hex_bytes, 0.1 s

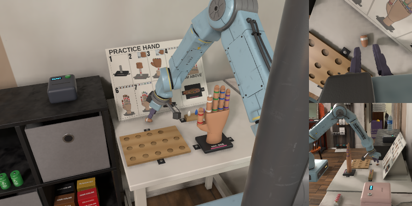R -30 563 851, -38 90 19, 42 -1 91, 25. Base. Camera 608, -2 51 86, 100 3 0

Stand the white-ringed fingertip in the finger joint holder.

7F78018347FD7F380BA7E800800800
